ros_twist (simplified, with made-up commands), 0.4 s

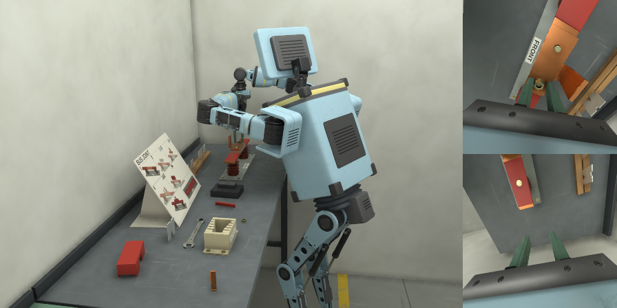R 612 -158 247, 1 1 -100, 86 52 1, 38. L 470 17 137, 0 -1 -100, 72 69 0, 26. Base. Camera -1003 1587 724, 67 -68 -29, -72 -69 -4

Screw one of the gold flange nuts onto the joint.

right_twist: {linear: {x: 0.000, y: 0.000, z: 0.000}, angular: {x: 0.00, y: 0.00, z: 0.00}}
right_gripper: {position: 0.038}
left_twist: {linear: {x: 0.001, y: 0.001, z: 0.000}, angular: {x: 0.00, y: 0.00, z: 2.15}}
left_gripper: {position: 0.026}
cmd_vel: {linear: {x: 0.000, y: 0.000}, angular: {z: 0.000}}
